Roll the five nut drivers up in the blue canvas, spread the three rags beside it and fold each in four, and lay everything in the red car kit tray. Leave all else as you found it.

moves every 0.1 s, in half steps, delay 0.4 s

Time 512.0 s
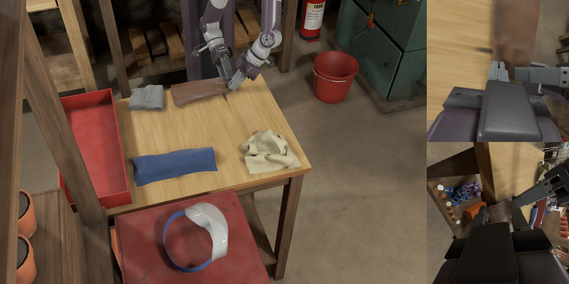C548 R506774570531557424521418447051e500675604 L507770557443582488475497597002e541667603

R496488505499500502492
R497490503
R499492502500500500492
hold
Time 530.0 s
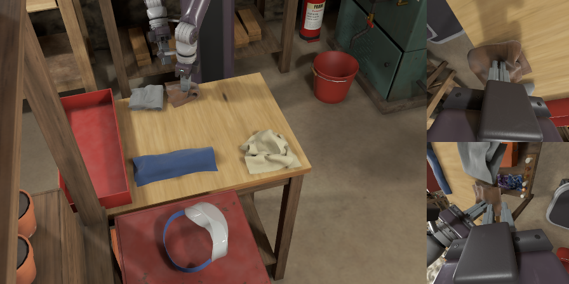C548 R447757575515579441467561572018e432646589 L465769555492600498473496404005e500673605

L500500503500500500507
L500500503
hold
hold
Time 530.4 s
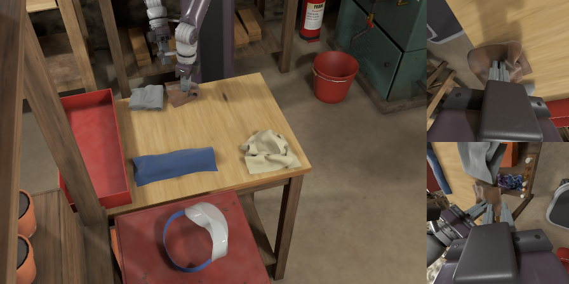C548 R447757575515579441467561572018e432646589 L465770555492600498473496404000e500673605

hold
hold
hold
L503500503
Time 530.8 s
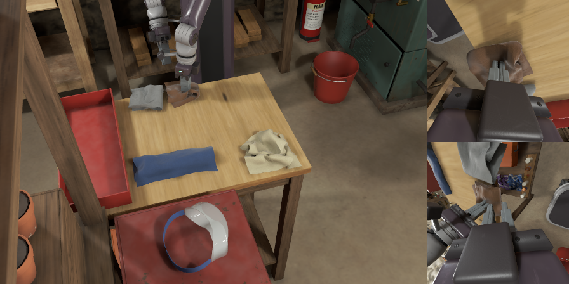C548 R447757575515579441467561572018e432646589 L465770555492600498473496404004e500674605

L503504503500500497500
L502506501
L500504503
hold
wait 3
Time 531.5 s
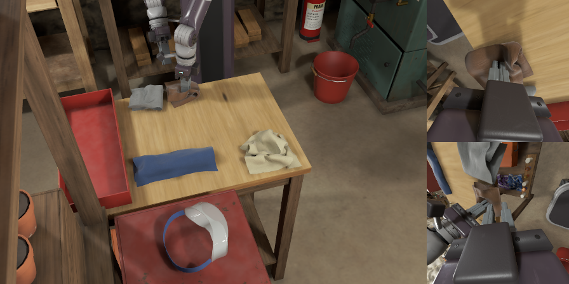C548 R447757575515579441467561572018e432646589 L465772555493600498473497404004e500676605

L502500501
hold
L503500497500502500500
L504500495498504499500
L504500493497506500500
L505500491499506502500
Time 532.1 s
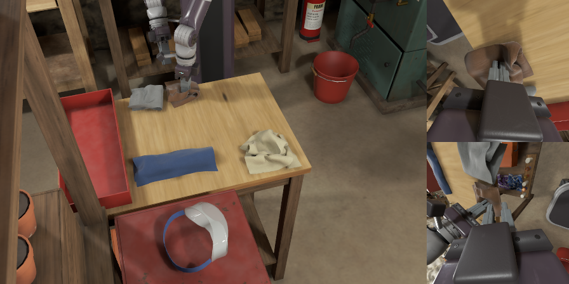C548 R447757575515579440467561572018e432646589 L465772555493600498473496404004e500677605

L505498491500506500500
L506500492500506500500
L505500494499506502500
hold
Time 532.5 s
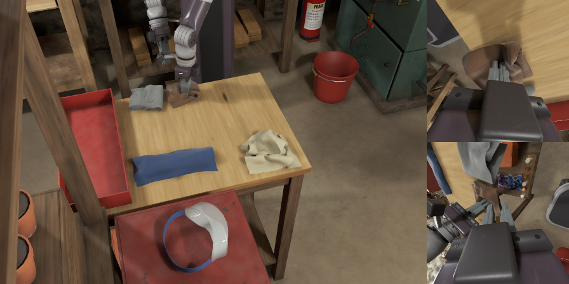C548 R447757575515579440467561572018e432646589 L466772553493600498470496405004e501679605

L504500501500502500500
hold
hold
hold
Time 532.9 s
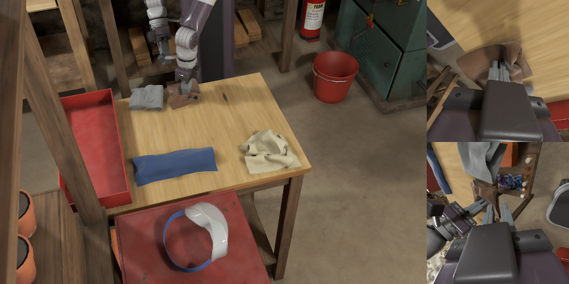C548 R447757575515579440467561572018e432646589 L466772551493600498466496406004e502684606

hold
R502492501499496504500 L504482501496502502500
R500486500501490508500 L506462502492504506504
R500482503501486511500 L509448505492508509500
R500480503501484514503 L512446508493510505504
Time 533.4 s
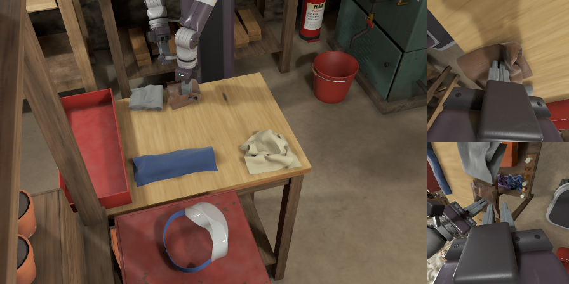C548 R447757575515579440467561572018e432646589 L466772551493600498465496406004e502685606

R503480503503482515500 L516454509494512500500e509440502
R503480500504480514500 L522462508496514499500
R501480498504480514500 L529468509497516500500
R503480497504478517500 L535470508497518497503
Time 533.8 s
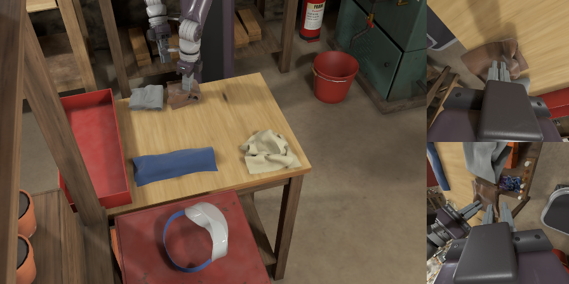C548 R447755575515580442458558570018e433643590 L468764551488599494462490408008e502668603

R505480497504476517500 L541472511497520497500
R505480497506476515503 L545472512497522497500
R505480497507476516500 L549474513497522497500
R506478492506474518500 L554474514497524497504
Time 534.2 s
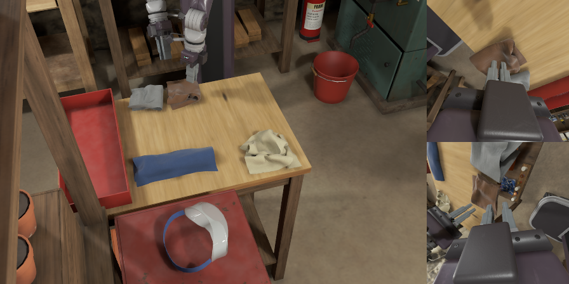C548 R447751574514583446442551564021e435636591 L473757552487599492452487413011e504655603

R508480494507474516500 L557478514495526496500
R508480494507474516500 L557478514495526496500
R508482491506472515500 L557480514497526497500
R508484491507472514503 L555482512497526497503
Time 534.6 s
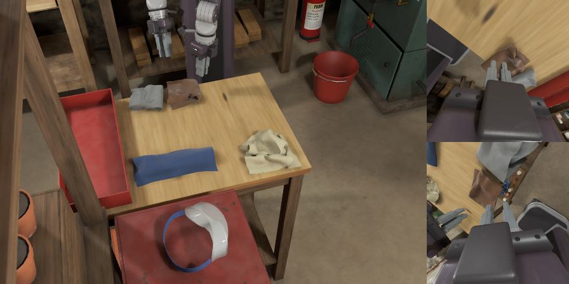C548 R448747573512587452425540553024e439628592 L482751555488599491438485423015e509645603

R508484491507472514500 L554484514497526495500
R509486492507472514500 L552482513497526495500
R509488492507474514500 L548486512497526497500
R511490491505474512500 L545488509497524497503
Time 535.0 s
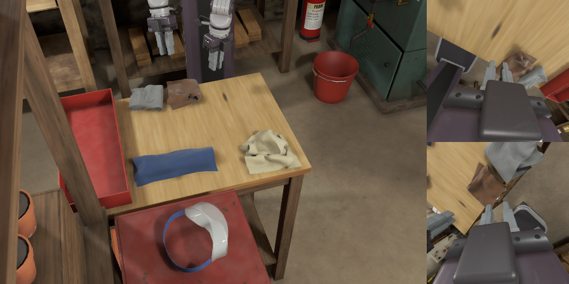C548 R450743571511591459412528538026e443622594 L494747557488599490424484437018e516637604

R513492490504472511500 L542488509495524496500
R515492492504472511503 L539488509497524495500
R519492490504472511500 L539488509497524495500
R525494489504470511500 L540490508497524495503
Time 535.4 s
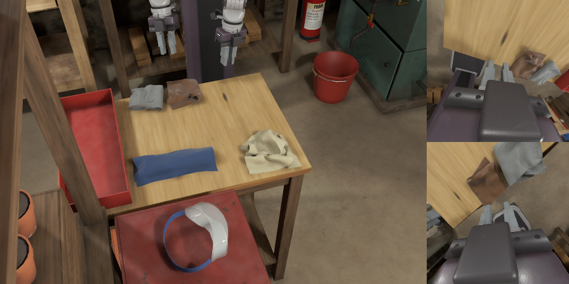C548 R451740568509594466404517521027e447618596 L505744559488599489413484453021e522632605

R530494489504468511500 L543490508497526495500
R533494489504468511500 L543490508497528495500
R537494487505468510500 L542490509498526493500
R540494487505466510500 L540490508498526493503
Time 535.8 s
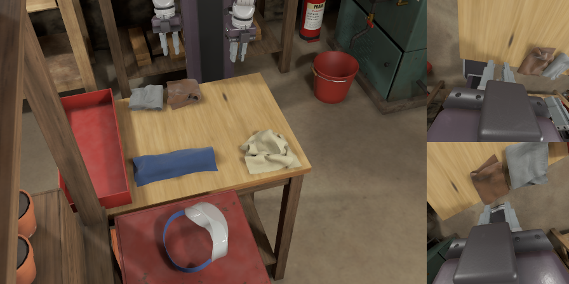C548 R455739566508595470400508500030e450616596 L513742561489599489405486470024e527628606

R543494486505466510500 L539490507498528493500
R544496488505466510503 L540492508499528492500
R546496489504468508500 L540492508499526492500
R547496488504468508500 L539492507499526492503
